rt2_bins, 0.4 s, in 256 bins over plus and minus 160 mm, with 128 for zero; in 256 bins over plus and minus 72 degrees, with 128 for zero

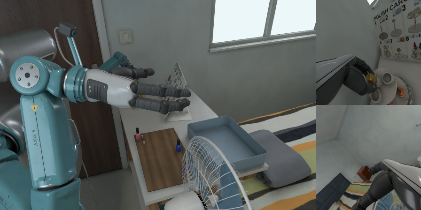R 520 -299 641, 86 48 -18, 48 -87 -6, 96, tips 15 -12 123, 21 106 124, 4 106 125. L 347 779 198, 1 3 -100, -49 -87 -3, 29, tips 15 -25 124, 24 -69 126, 6 -69 125. Base. Camera 507 -663 805, 0 87 -50, 100 -3 -5

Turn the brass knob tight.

0 128 128 128 128 128 128 0 128 128 128 128 128 128 128 128 128 129 128 128 128 127 205 190 128 126 128 128 131 128 128 130 128 128 128 128
